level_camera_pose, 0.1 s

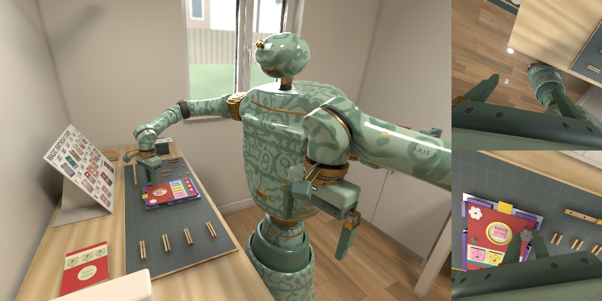R -320 493 824, 0 100 0, -81 0 59, 25. L 169 304 329, 1 100 1, -56 0 83, 110. Base. Camera 555, 0 39 92, 100 -1 0
R420623456500600500419500559025 L542576332501600501444500583110 B500500500

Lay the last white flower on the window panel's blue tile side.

R419625455500600500419500559022
